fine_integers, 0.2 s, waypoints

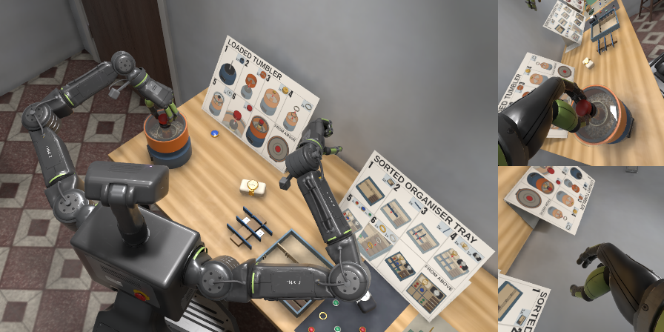R 499 -330 358, 64 -54 -55, 64 77 0, 46, tips 15 16 124, 24 77 125, 6 77 126, -10 40 66, -21 39 60. L 480 226 190, 2 -4 -100, -7 100 -4, 28, tips 16 -26 124, 25 -70 125, 6 -69 125, -10 -43 56, -22 -42 51. Base. Camera -410 -533 1522, 51 26 -82, 44 -90 -1
49889,-32969,35761,7444,20439,-4044,4567,1478,1648,12433,2394,7719,12529,616,7711,12562,-977,4037,6614,-2134,3864,5986,48009,22639,19003,-1103,31206,-612,2843,1606,-2585,12410,2451,-6953,12516,623,-6903,12509,-1007,-4301,5590,-2205,-4221,5090,0,0,0

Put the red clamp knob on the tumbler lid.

49903,-32944,35753,7444,20445,-4044,4541,1541,1631,12507,2395,7770,12528,614,7706,12558,-980,4043,6593,-2093,3913,5951,48038,22667,19001,-1161,31276,-591,1528,1606,-2485,12410,2451,-7053,12516,623,-7003,12509,-1019,-4326,5580,-2169,-4221,5080,11,1,-3
